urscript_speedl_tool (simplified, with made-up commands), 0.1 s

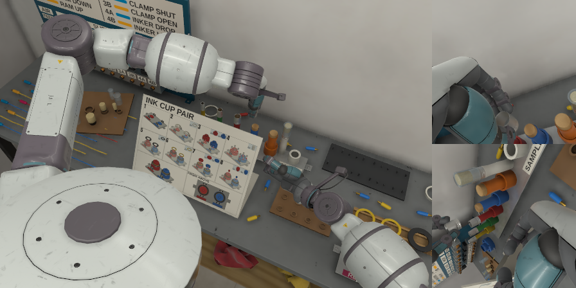R 147 869 610, -82 -26 51, 4 86 51, 11, tips 24 36 133, 26 80 136, 9 55 93. L 128 846 791, 0 100 0, -23 0 -97, 20, tips 22 -38 153, 34 -78 155, 9 -79 154. Base. Camera 1059, 0 80 61, 100 -1 0

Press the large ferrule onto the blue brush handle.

right: speedl(in_tool([0.000, 0.000, 0.000, 0.00, 0.00, 0.00]), a=5)
right: rq_move(231)
right: set_thumb([0.000, 0.000, 0.000])
right: set_index([0.000, 0.000, 0.000])
right: set_middle([0.000, 0.000, 0.000])
left: speedl(in_tool([0.010, -0.003, 0.113, 0.00, 0.00, 0.00]), a=5)
left: rq_move(245)
left: set_thumb([0.000, 0.000, 0.000])
left: set_index([0.000, 0.000, 0.000])
left: set_middle([0.000, 0.000, 0.000])
set_base([0.000, 0.000, 0.00])
